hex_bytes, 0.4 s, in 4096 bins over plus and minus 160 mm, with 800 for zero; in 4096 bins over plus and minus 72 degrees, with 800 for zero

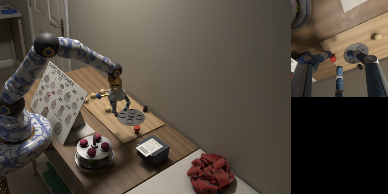R -63 841 1182, 11 99 13, 22 -15 96, 48, tips 0 -32 146, 27 16 146, -28 16 147. Base. Camera 1861, 5 53 84, 100 -9 0

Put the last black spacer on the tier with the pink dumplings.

68DC059D57B27C3956AA3800800800800800800800800800800800800
